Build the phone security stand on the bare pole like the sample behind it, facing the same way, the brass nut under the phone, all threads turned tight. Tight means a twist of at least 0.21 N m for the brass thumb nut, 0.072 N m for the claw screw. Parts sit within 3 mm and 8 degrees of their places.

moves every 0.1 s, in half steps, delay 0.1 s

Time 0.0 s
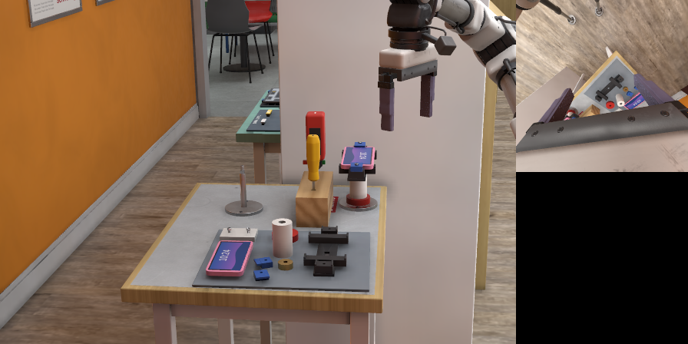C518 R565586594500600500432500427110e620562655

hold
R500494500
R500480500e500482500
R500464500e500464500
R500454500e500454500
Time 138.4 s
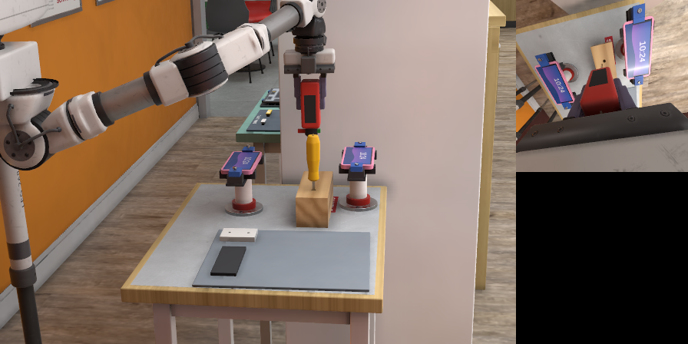C518 R524600698500600500599500489042e470562626

R383460434500482500500
R379464434500482502500
R383466436500482502500
R392470440500482502500
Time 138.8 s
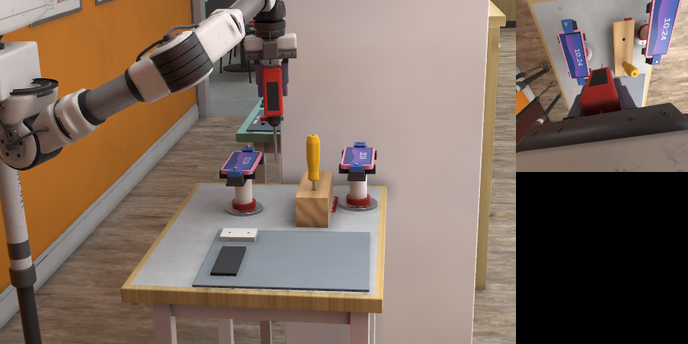C518 R500591686501600500600499501042e463556605

R412484451500484502500
R442500467500488502500
R469508483500492502500
hold
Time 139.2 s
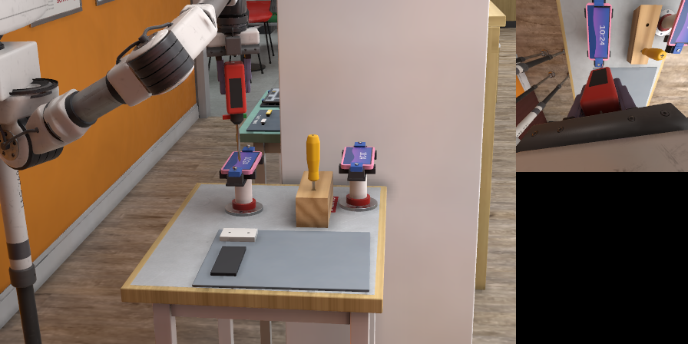C518 R485589677501600500599499511042e458556595

hold
R500498500
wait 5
R500502498
R498506498502500500500
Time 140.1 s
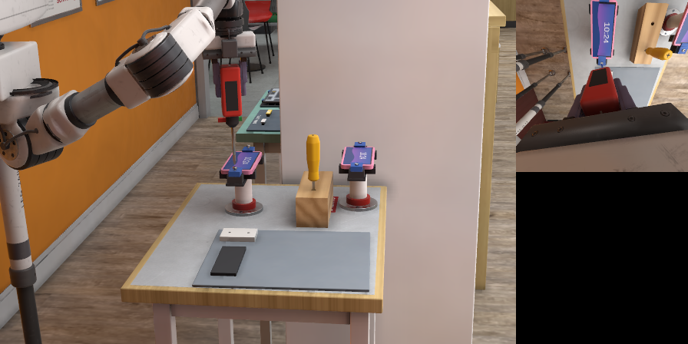C518 R484590677500600500599500512042e458556594

R499510496
R500512498502500500500
R500514500
R500514500
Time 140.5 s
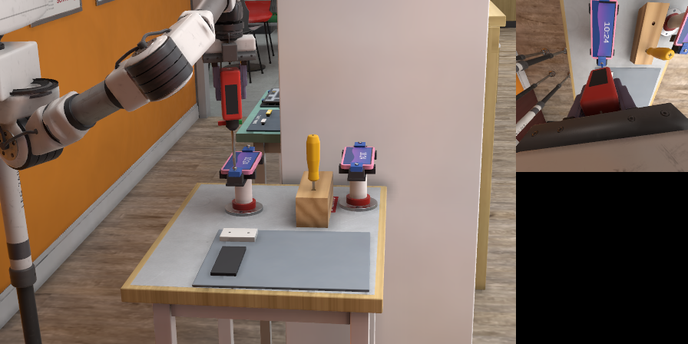C518 R484591676500600502599499512042e458558593

R500516500
hold
R502512500
hold
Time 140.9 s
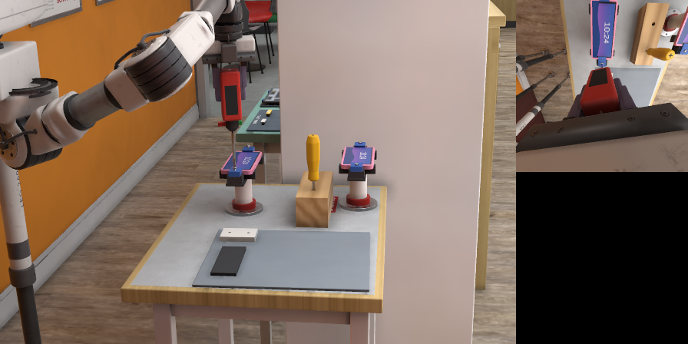C518 R484592676501600502599499512042e458558593

hold
R500514500
hold
hold
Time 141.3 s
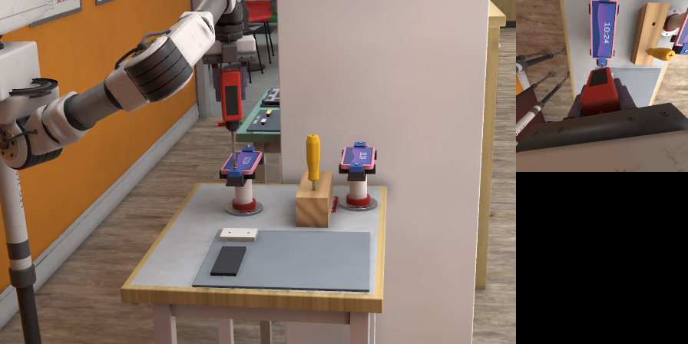C518 R484592676501600502599499512042e458558593

hold
hold
hold
hold
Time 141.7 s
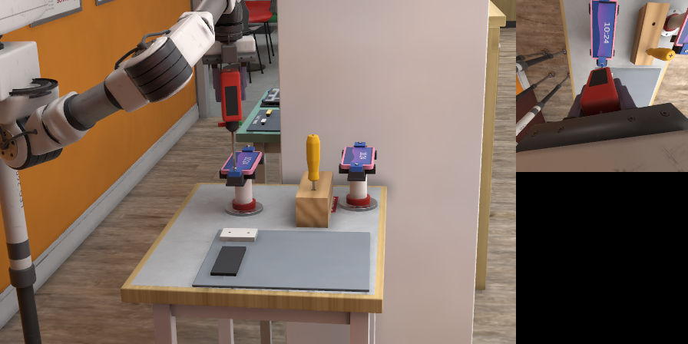C518 R484592676501600502599499512042e458558593

hold
hold
R500512500
R500514500
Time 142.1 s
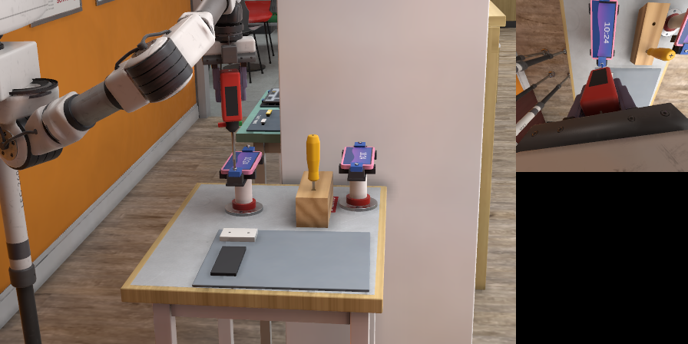C518 R484592676501600502599499512042e459558593

hold
hold
hold
hold
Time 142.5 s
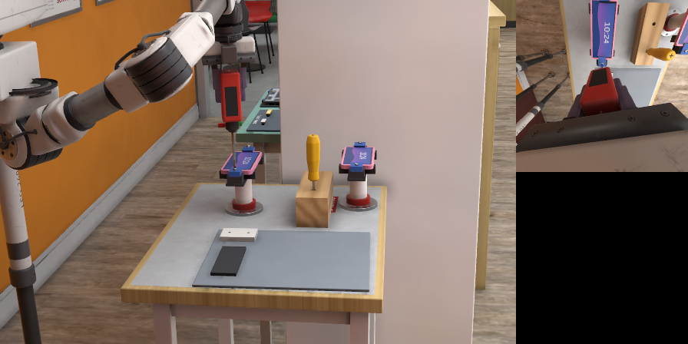C518 R484592676501600502599499512042e458558593

hold
hold
R502512500
R502514500
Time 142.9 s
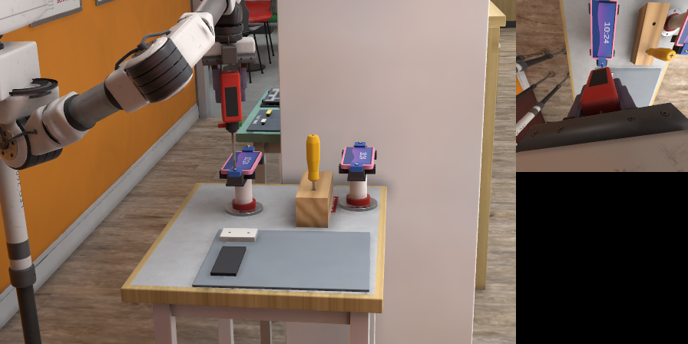C518 R484593676501600502599499512042e459558593

hold
hold
hold
hold
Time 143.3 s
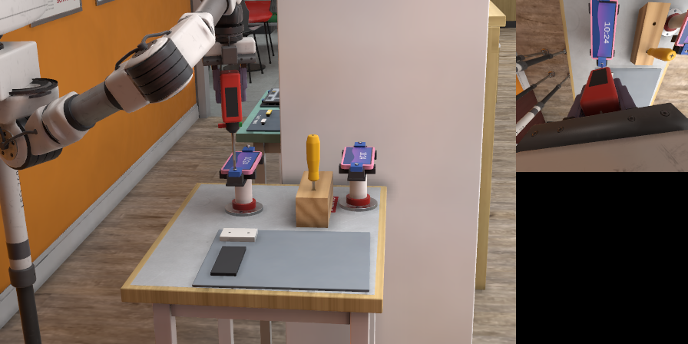C518 R484593676501600501599499513042e459558593

hold
hold
hold
hold
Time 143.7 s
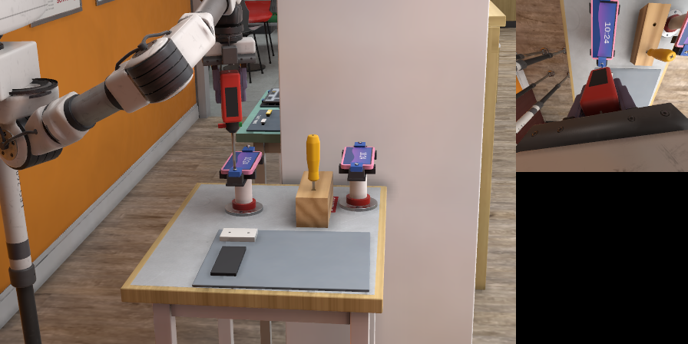C518 R484593676501600501599499513042e459558593

R502514498
hold
hold
hold
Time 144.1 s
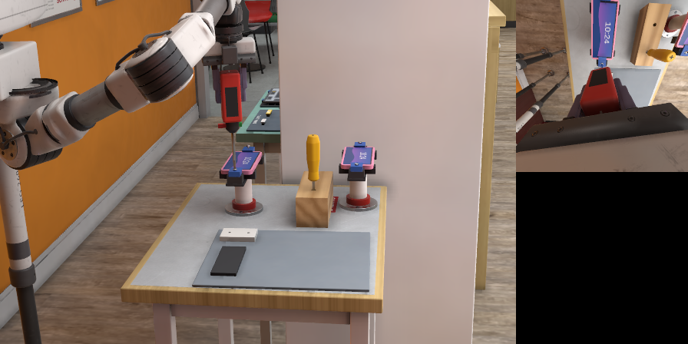C518 R484593676501600501599499513042e459558593

R500496500
R502476500
R502456509
R501438525
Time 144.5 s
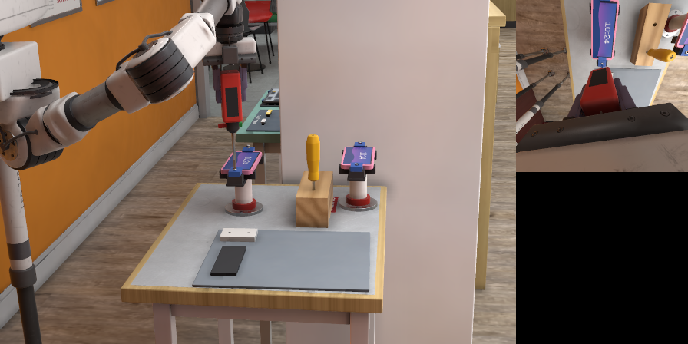C518 R484593676500600501599500513042e459558593

R504434568
R512476607
R521504631500500500500
R521510635
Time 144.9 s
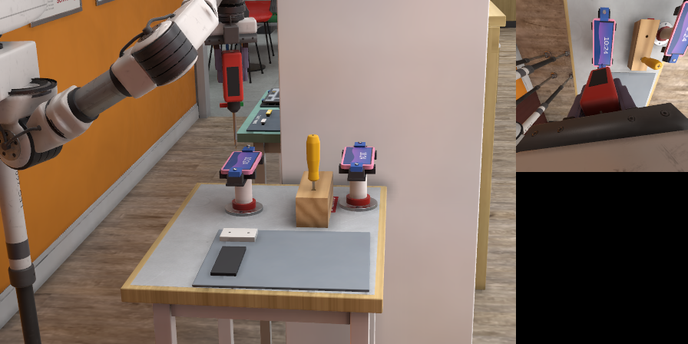C518 R487584692500600501599500512042e463552613

R514510626
R513514611
R512522578
R507524544
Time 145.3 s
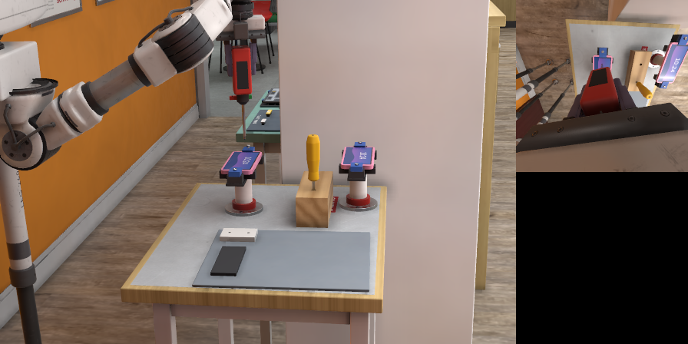C518 R490587717500600501599500512042e466553634

R505514517
hold
R500500500
hold
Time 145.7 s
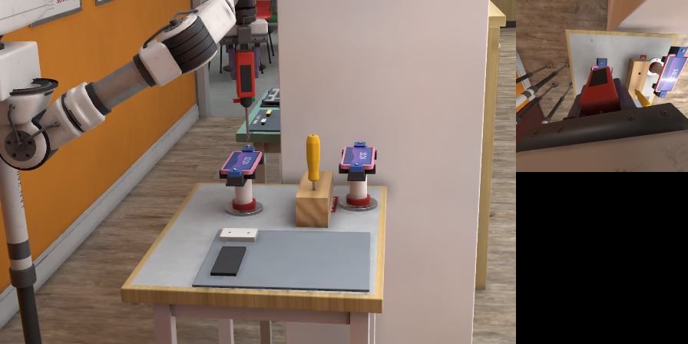C518 R491589721500600501599500512042e467554636

hold
hold
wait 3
R500502498
R501506496502500500500
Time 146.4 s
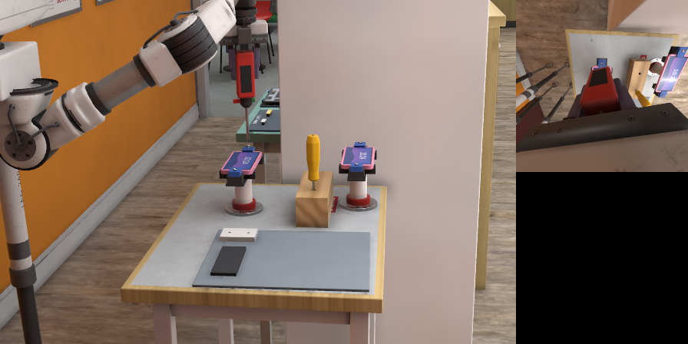C518 R491590720500600501599500512042e467554636

R501512496
R500512498
R498512502
R500512500
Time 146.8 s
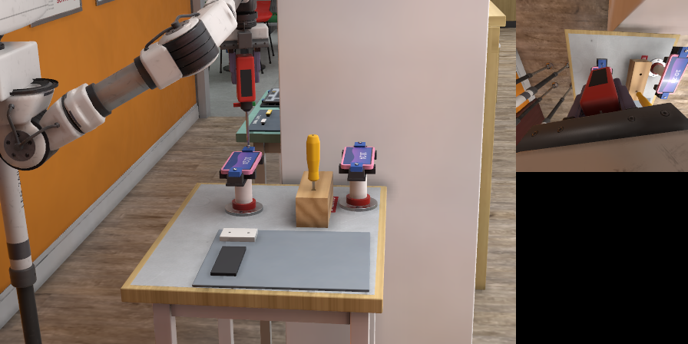C518 R491592720500600502599500512042e468555635

R500516500
hold
R502514500
hold
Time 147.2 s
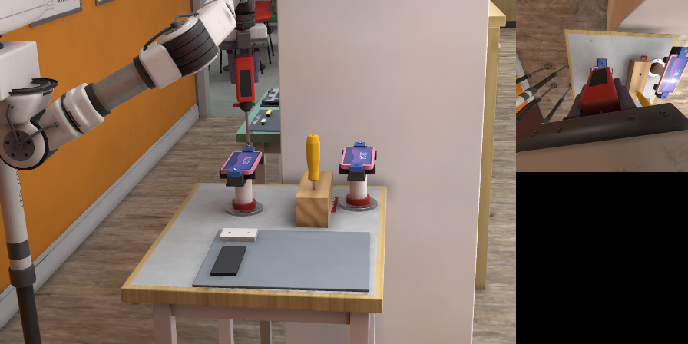C518 R491592720501600502599499512042e468555634

hold
hold
R502514500
hold
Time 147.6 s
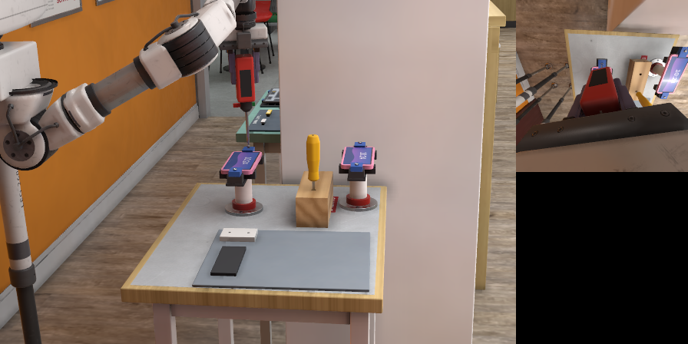C518 R491592720501600502599499512042e468555635

R502514500
hold
R502516500
hold
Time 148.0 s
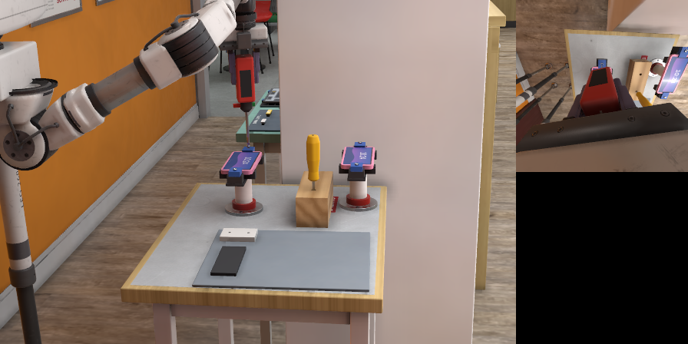C518 R491592720501600502599499512042e468556635

R502514500
hold
R502514500
hold
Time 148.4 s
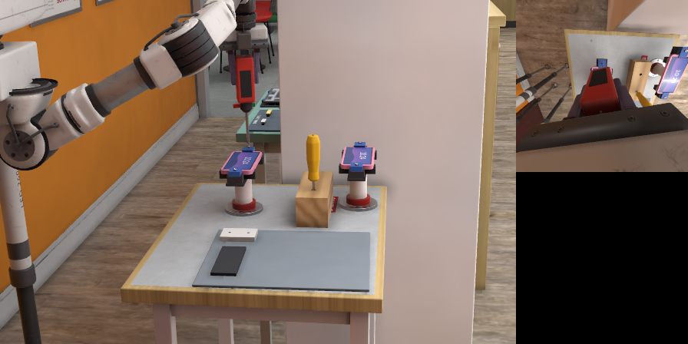C518 R491592720501600502599499512042e468556635

hold
R502514500
hold
R502516500
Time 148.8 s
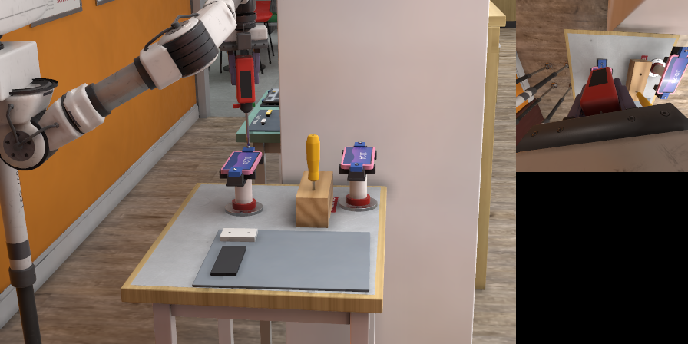C518 R491592720501600502599499512042e468556635

hold
R502514500
hold
R502514500
